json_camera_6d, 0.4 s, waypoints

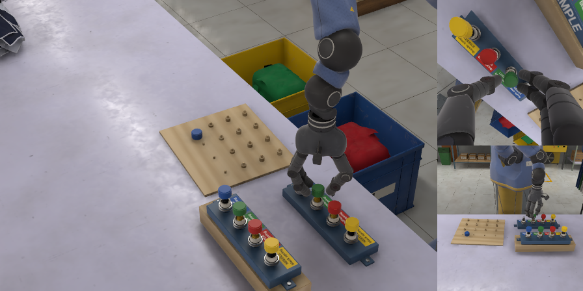R 231 94 1678, 5 78 62, -96 -13 25, 31, tips 0 -28 176, 15 26 178, -15 26 178. Base. Camera 2124, -4 -78 -62
{"arm": {"position": [0.231, 0.094, 1.678], "rotation": [-0.275, 0.607, -0.745, -0.960, -0.131, 0.247], "gripper": 0.031, "thumb": [0.000, -0.028, 0.176], "index": [0.015, 0.026, 0.178], "middle": [-0.015, 0.026, 0.178]}, "base": [0.000, 0.000, 0.000]}

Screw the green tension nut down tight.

{"arm": {"position": [0.231, 0.092, 1.680], "rotation": [0.187, 0.603, -0.775, -0.981, 0.157, -0.114], "gripper": 0.021, "thumb": [0.000, -0.024, 0.177], "index": [0.015, 0.018, 0.178], "middle": [-0.015, 0.019, 0.178]}, "base": [0.000, 0.000, 0.000]}
